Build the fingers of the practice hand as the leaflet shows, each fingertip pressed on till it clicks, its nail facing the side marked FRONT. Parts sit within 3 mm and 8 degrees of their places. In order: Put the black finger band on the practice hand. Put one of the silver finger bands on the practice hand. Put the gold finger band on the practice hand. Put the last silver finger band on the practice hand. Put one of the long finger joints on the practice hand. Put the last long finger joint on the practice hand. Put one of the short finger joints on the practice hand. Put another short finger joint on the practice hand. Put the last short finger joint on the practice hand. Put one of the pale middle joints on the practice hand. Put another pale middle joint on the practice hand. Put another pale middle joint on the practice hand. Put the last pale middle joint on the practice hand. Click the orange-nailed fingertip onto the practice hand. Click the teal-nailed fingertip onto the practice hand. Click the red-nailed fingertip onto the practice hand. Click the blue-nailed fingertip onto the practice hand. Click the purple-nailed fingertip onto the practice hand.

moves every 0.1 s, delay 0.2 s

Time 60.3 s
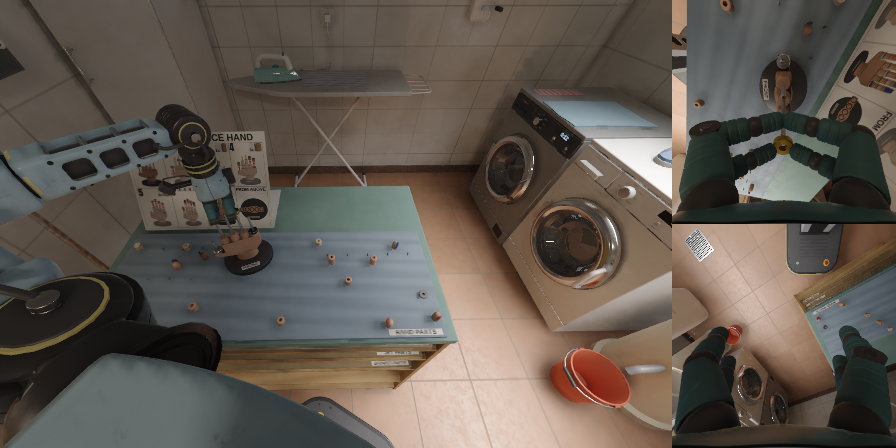C549 R588543262500600500412500547112t519434631i519566631m481566631r481434631e600501188 L434608349500600500461500592000t519506608i519494608m481485609r481513609e389548287 E529549

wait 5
L501499498
hold
hold
hold
L501503499
L501506499
L501509499
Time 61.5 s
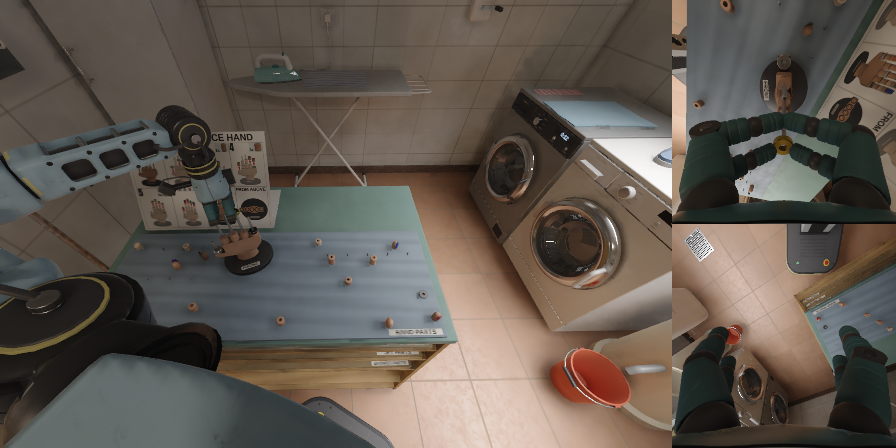C549 R588543262500600500412500547112t519434631i519566631m481566631r481434631e600502188 L434609348500600500461500592000t519506608i519494608m481485609r481513609e388548287 E529549

L500510499
L500515499
L500520499
L501527499
L501530498m500506496
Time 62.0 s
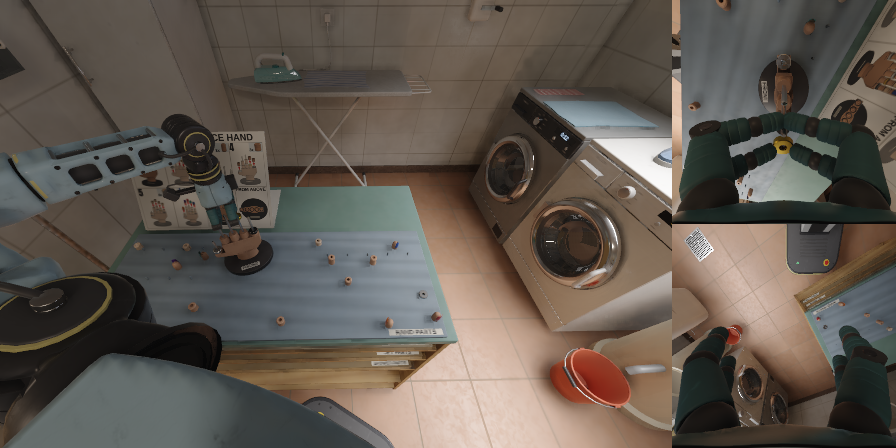C549 R588543262500600500412500547112t519434631i519566631m481566631r481434631e600502188 L434614349500600500461500592000t519506608i519494608m481485609r481513609e389548288 E529549

L501527498
L500522498500500500500
L501513498
hold
hold
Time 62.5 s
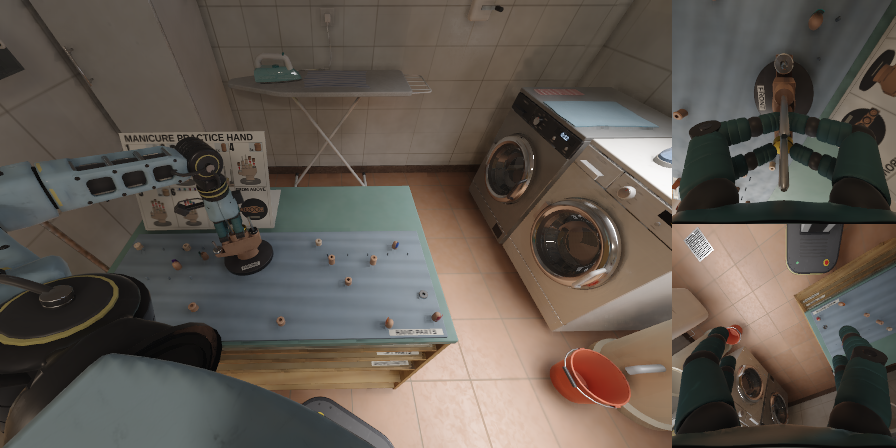C549 R588543262500600500412500547112t519434631i519566631m481566631r481434631e600502188 L434625348500600500461500592000t519506608i519494608m481485608r481514609e390549289 E529549

hold
hold
Lt500499499i500503498m500505498r500495497
Lt500506501i500495500m500500499r500500499
Lt500512501i500487501m500494500r500506500
L500499499t500514501i500485501m500492501r500508500
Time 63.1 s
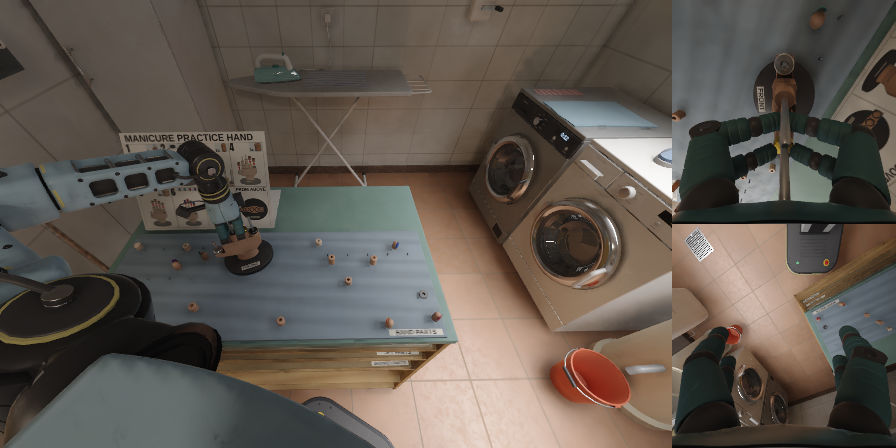C549 R588543262500600500412500547112t519434631i519566631m481566631r481434631e600502188 L434625348500600500461500592000t519507608i519493608m481486608r481514609e390549290 E529549

Lt500511500
Lt500506500
hold
hold
L500496499
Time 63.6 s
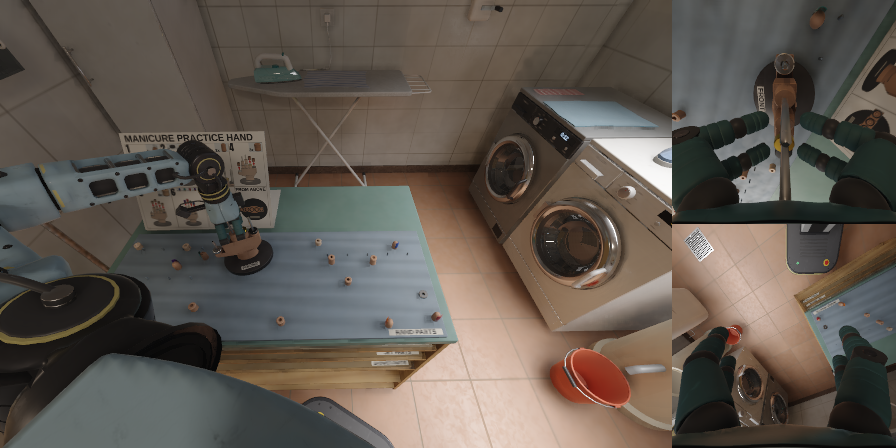C549 R588543262500600500412500547112t519434631i519566631m481566631r481434631e600502188 L434625348500600500461500592027t519522609i519478609m481478609r481522609e390549290 E529549

L500491499
L501481499e497502497
L501471499
L500462498
L500456498
L502455498
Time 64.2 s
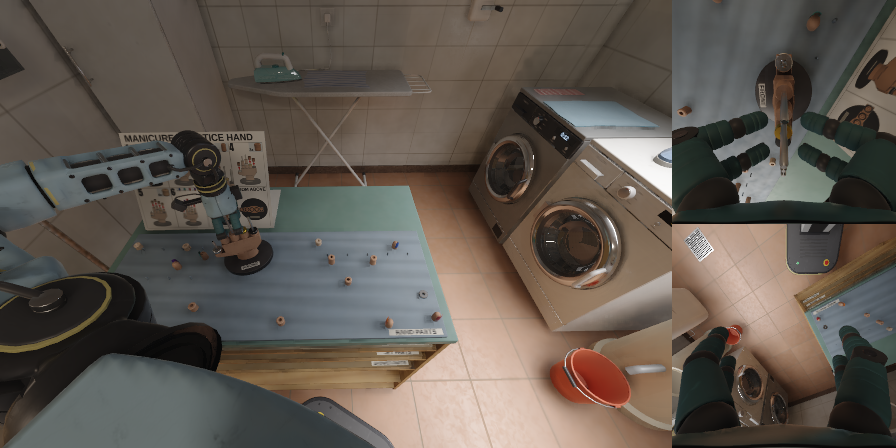C549 R588543262500600500412500547112t519434631i519566631m481566631r481434631e600501188 L434617348500600500461500592027t519522609i519478609m481478609r481522609e389549288 E529549

L507459497500501500500
L519470494500503500500
L535483491500505500500
L551498487499507500500
L563510485499510500500
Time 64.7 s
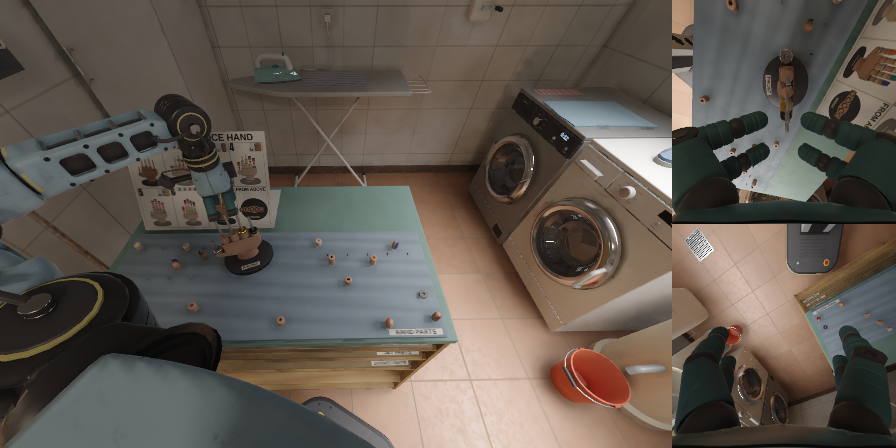C549 R588543262500600500412500547112t519434631i519566631m481566631r481434631e600501188 L439602347500600501463499593027t519522609i519478609m481478609r481522609e389549289 E529549

L570518482500512500500
L573522481500514500500
L575523481500516499500e537516544
L575524481500517499500e544517544
L576524482500519499500e551517543
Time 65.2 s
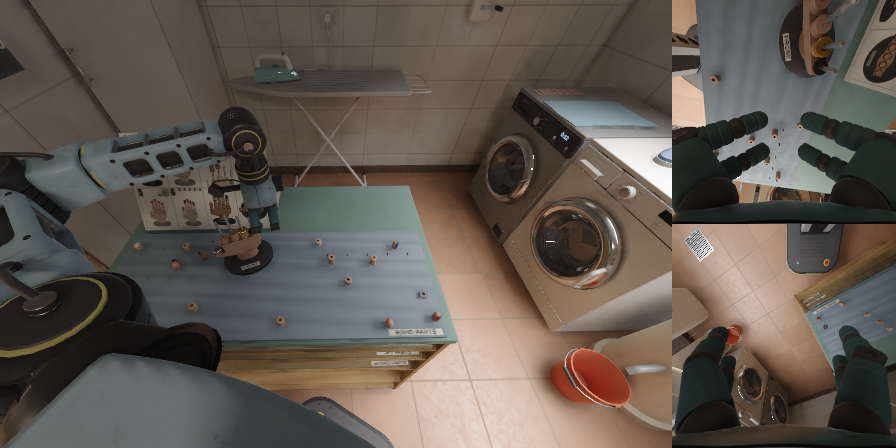C549 R588543262500600500412500547112t519434631i519566631m481566631r481434631e600501188 L467609341499600500479500598027t519522609i519478609m481478609r481522609e400554305 E529549

L576524482500519499500
L576524482500520499500
L575524482501519499500
L575524482501519499500
L575524482501519499500
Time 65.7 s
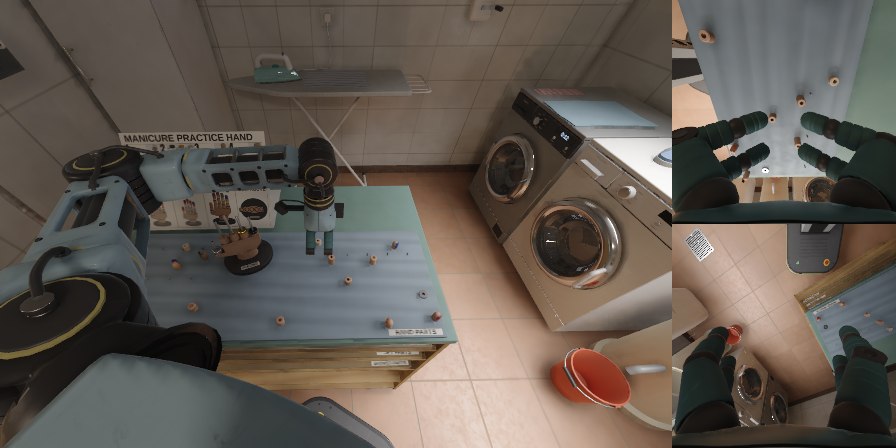C549 R587543262500600500412500547112t519434631i519566631m481566631r481434631e600501188 L498619335499600499506501600027t519522609i519478609m481478609r481522609e423562321 E529549

L575524482500519499500
L575524482500518498500
L575524482501516498500
L575525482501514498500
L570527483501513499500
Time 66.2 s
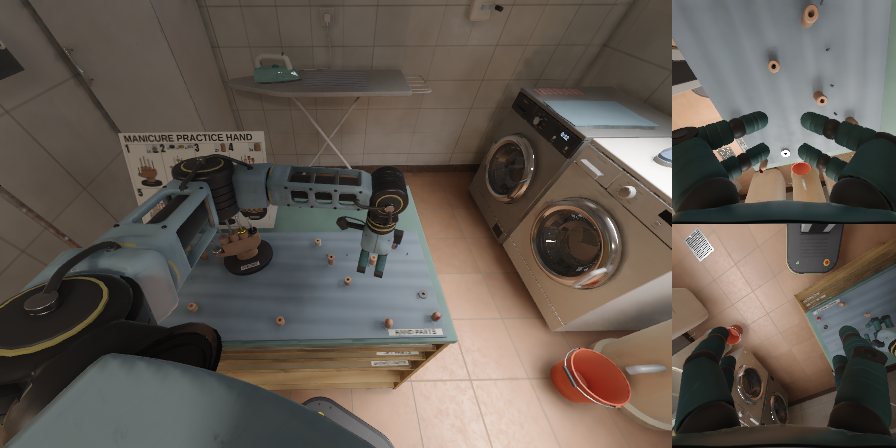C549 R587543262500600500412500547112t519434631i519566631m481566631r481434631e600501188 L528629329499600499531501595027t519522609i519478609m481478609r481522609e452569326 E529549

L563530485501511499500
L548532488501508498500
L530530493501505498500
L514523497
L504514499
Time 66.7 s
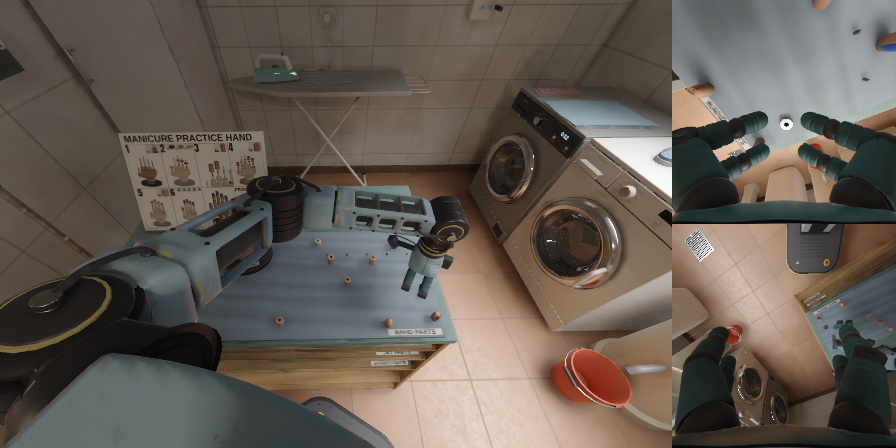C549 R587543262500600500412500547112t519434631i519566631m481566631r481434631e599502188 L552641323499600499545501590027t519522609i519478609m481478609r481522609e477574319 E529549

hold
L499502501501500499500
L499500500
hold
hold
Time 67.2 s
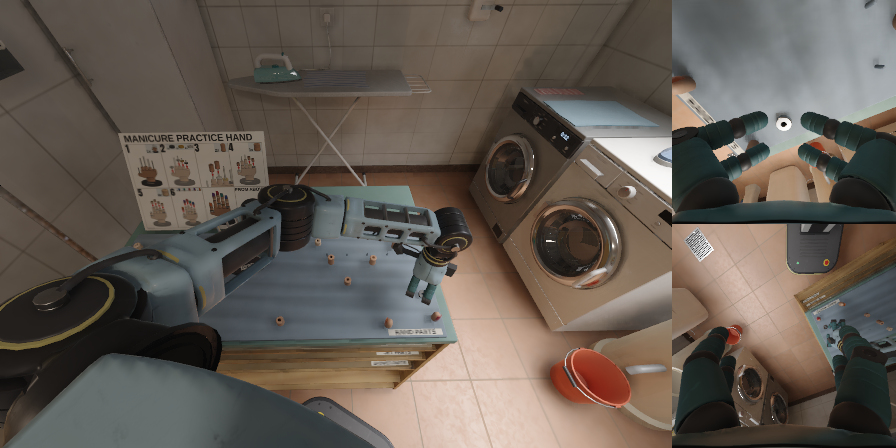C549 R587543262500600500412500547112t519434631i519566631m481566631r481434631e600502188 L554645323500600500545500589027t519522609i519478609m481478609r481522609e478576318 E529549

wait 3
L497500501
hold
hold
L498499500
hold
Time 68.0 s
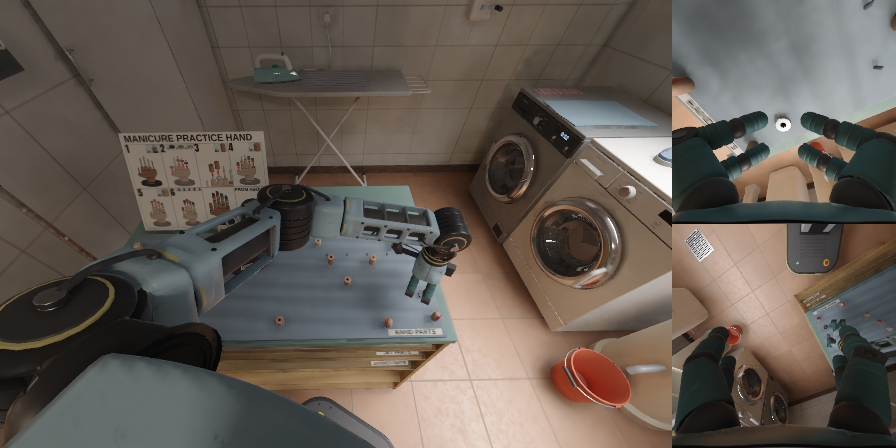C549 R587543262500600500412500547112t519434631i519566631m481566631r481434631e600502188 L553645323500600500545500589027t519522609i519478609m481478609r481522609e478576318 E529549

hold
L498507499
L498514499
L498521499
L498522499
L498519500
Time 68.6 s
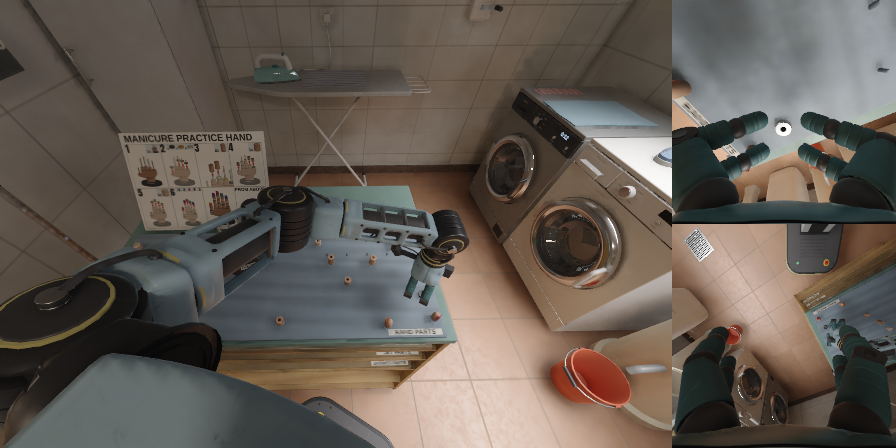C549 R587543262500600500412500547112t519434631i519566631m481566631r481434631e600502188 L553649323500600500545500589027t519522609i519478609m481478609r481522609e478577317 E529549

L498515500
L499511500
L499507499
L499504499
hold
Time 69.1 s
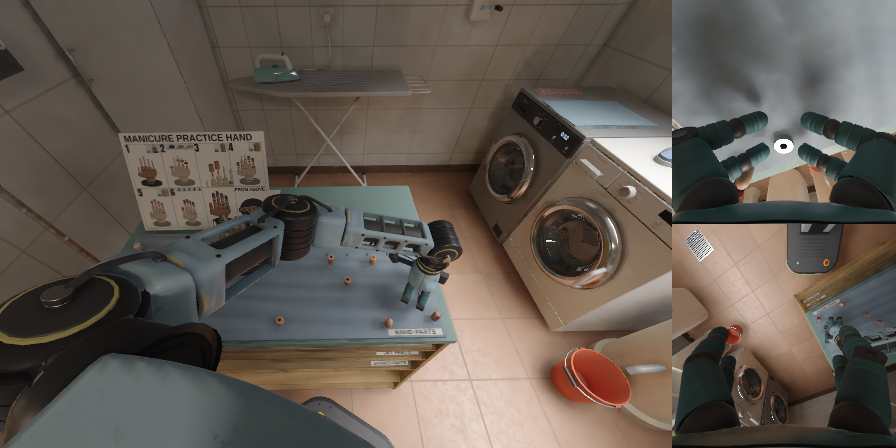C549 R587543262500600500412500547112t519434631i519566631m481566631r481434631e600502188 L553655323500600500545500589027t519522609i519478609m481478609r481522609e479580316 E529549

hold
hold
Lt500495500i500505500m500505500r500495500
hold
L498500500t500495500i500505500m500505500r500495500
Lt500495500i500505500m500505500r500495500
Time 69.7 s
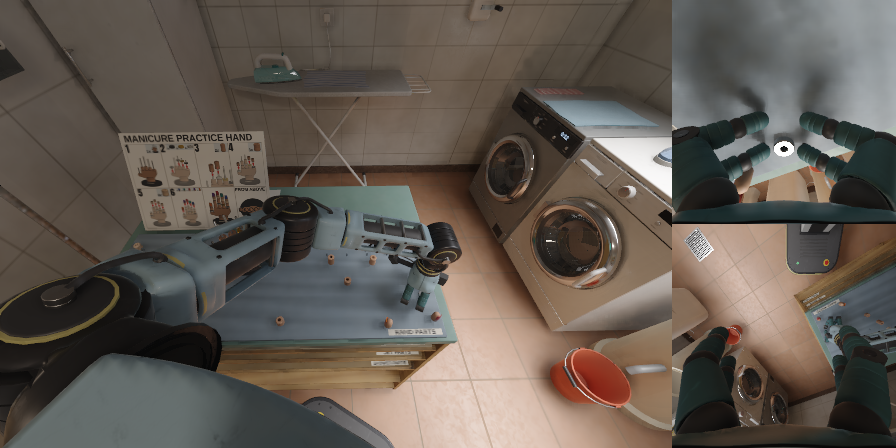C549 R587543262500600500412500547112t519434631i519566631m481566631r481434631e600502188 L553656323500600500545500589021t519518609i519481609m481481609r481519609e479580316 E529549

Lt500495500i500505500m500505500r500495500
Lt500495500i500505500m500501500r500495500
Lt500495500i500505500m500499500r500501500
Lt500495500i500505500
Lt500495500i500505500
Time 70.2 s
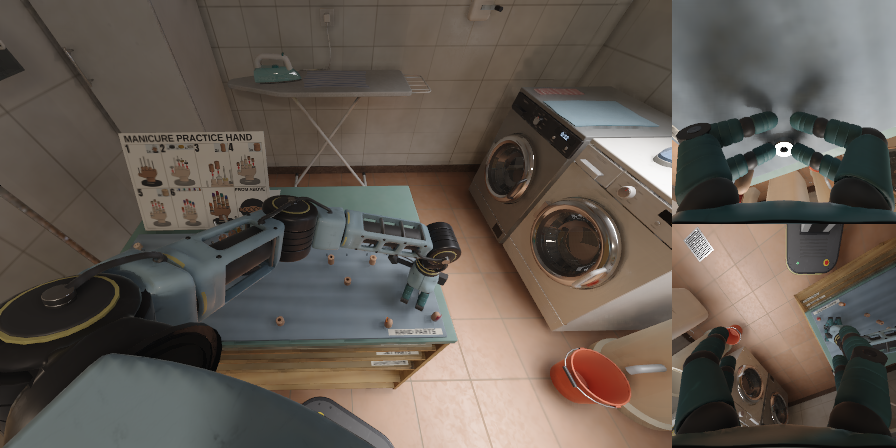C549 R587543262500600500412500547112t519434631i519566631m481566631r481434631e600502188 L553656323500600500545500589007t519511609i519488609m481484610r481515610e479580316 E529549

Lt500495500i500505500
Lt500496500i500505500
Lt500500499i500501498m500503498r500497498
Lt500500498i500502497m500505497r500495498
hold
Lt500498498i500504497m500505498r500495498
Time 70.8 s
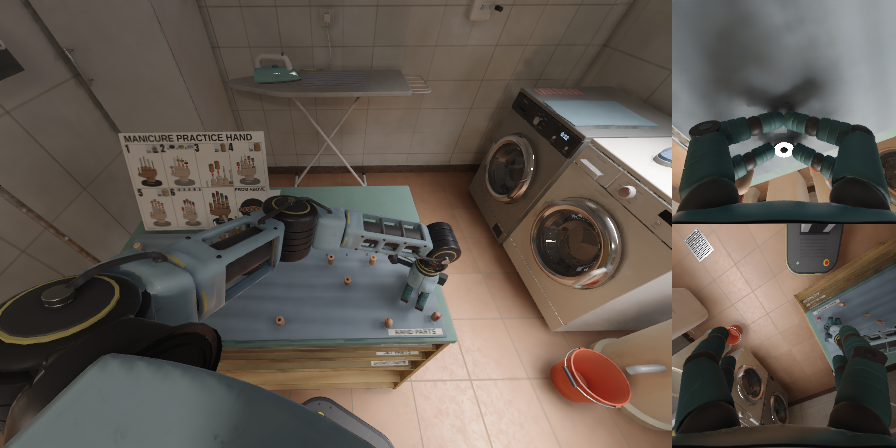C549 R587543262500600500412500547112t519434631i519566631m481566631r481434631e600502188 L553656323500600500545500589000t519507609i519493609m481485608r481515608e479580316 E529549

Lt500497499
Lt500497499i500504498m500505499r500495498
Lm500505498
Lt500497498i500505497m500506497r500494497
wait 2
L499497500
L499492500
L499483500
L498475500
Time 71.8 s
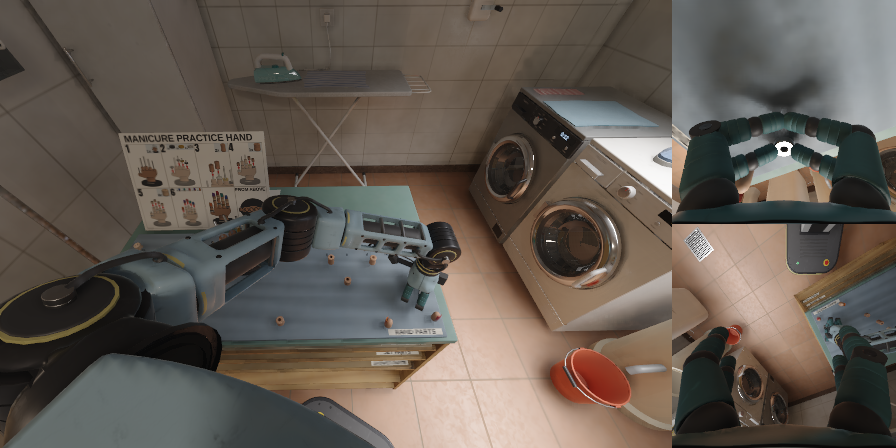C549 R587543262500600500412500547112t519434631i519566631m481566631r481434631e600502188 L553655323500600500545500589000t519506608i519494608m481486608r481514609e479580316 E529549

L495466500
L489460501
L473458505500499500500
L455460509
L439464514500498501500
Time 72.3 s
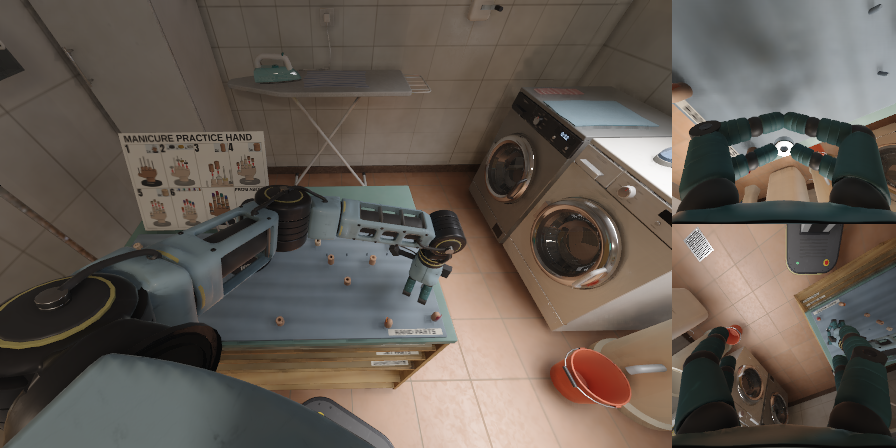C549 R587543262500600500412500547112t519434631i519566631m481566631r481434631e599502188 L551643324501600500545499589000t519506608i519494608m481486608r481514609e474574320 E529549

L428469515499498501500
L423473516499497501500
L422475516499497501500t500497498r500494496
L421476516499497501500e425481496
L421476516499496501500e427480489
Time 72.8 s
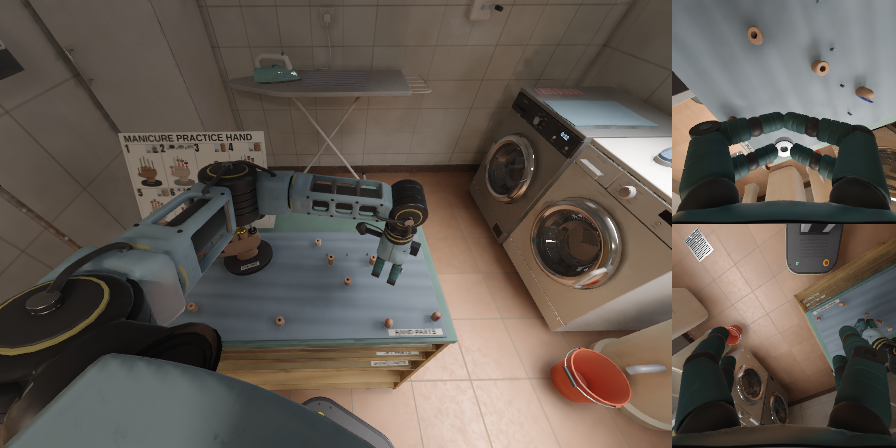C549 R587543262500600500412500547112t519434631i519566631m481566631r481434631e600502187 L526630329501600501543499591000t519506608i519494608m481487608r481514609e446568326 E529549

L421476515499496501500e429479482
L422476515499496502500e432480476
L422476515499496502500e435479470
L422476516499496501500
L422476516499496501500
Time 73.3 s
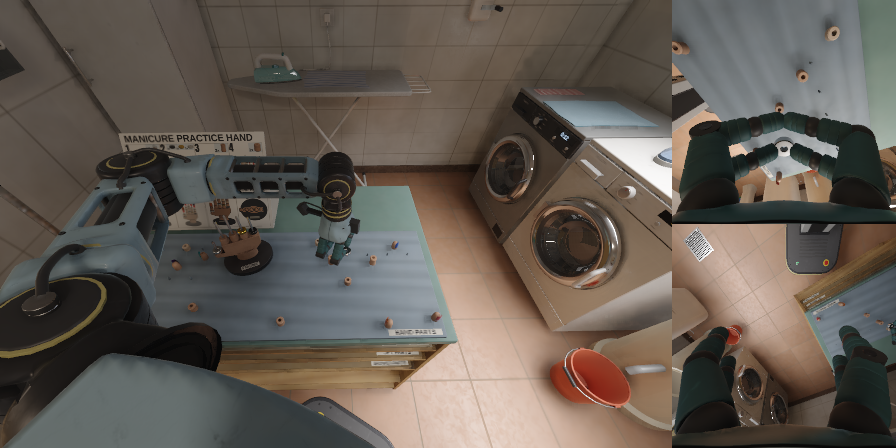C549 R587543262500600500412500547112t519434631i519566631m481566631r481434631e600502188 L495620335501600501538499593000t519506608i519494608m481487608r481514609e417560318 E529549

L422475516500497501500
L422476516500497501500
L422475516500497501500
L422476515500497501500
L423476515500497501500
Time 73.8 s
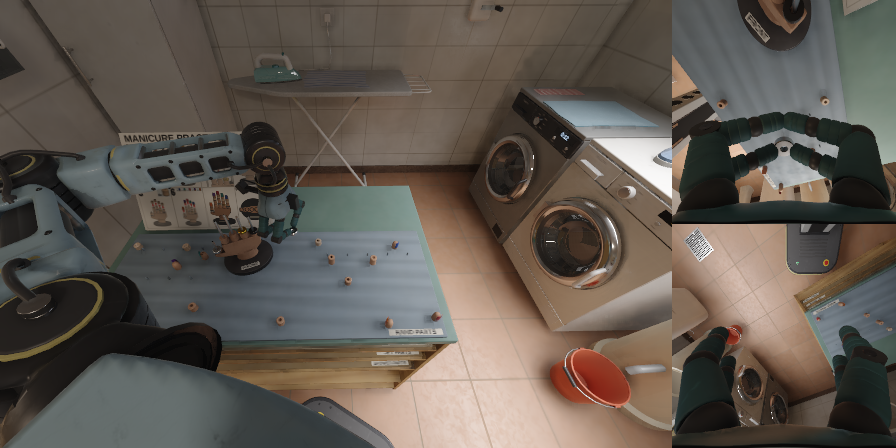C549 R588543262500600500412500547112t519434631i519566631m481566631r481434631e600502188 L463610342501600500533499594000t519506608i519494608m481487608r481514609e396552300 E529549

L427481514
L434487514500498501500
L450497510
L466505506
L481507503
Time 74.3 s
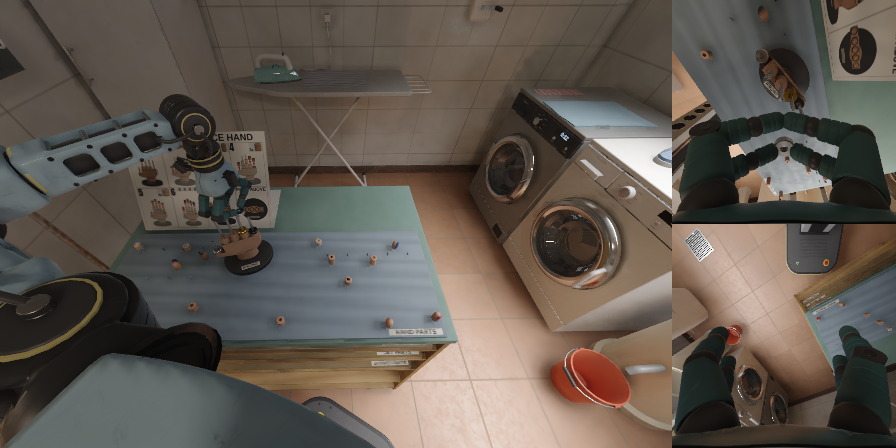C549 R588543262500600500412500547112t519434631i519566631m481566631r481434631e600502188 L434603348501600500530499595000t519506608i519494608m481487608r481514609e388548286 E529549

hold
hold
hold
hold
hold
